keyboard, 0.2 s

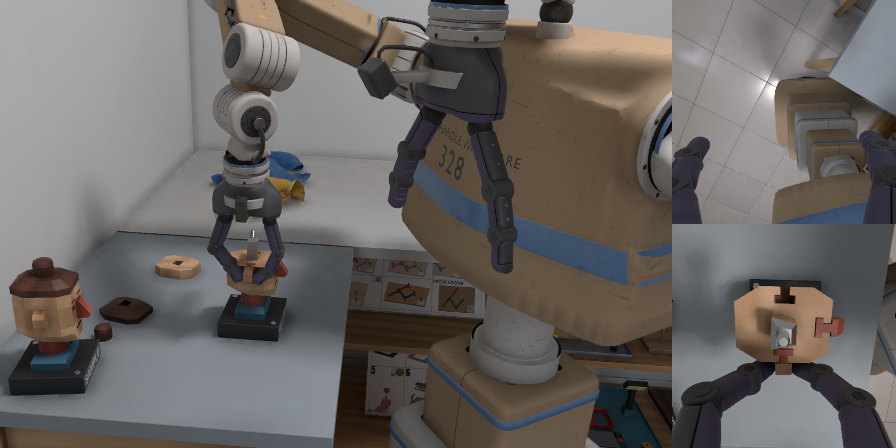R -107 414 825, 0 100 9, 100 1 -8, 12, tips 0 -16 146, 0 13 147. L 101 201 514, 0 100 0, -46 0 89, 126, tips 0 75 146, 0 -74 147. Base. Camera 1299, 2 37 93, 100 -4 0

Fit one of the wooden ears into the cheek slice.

R> z13 thumb 0 -3 0 index 0 5 0
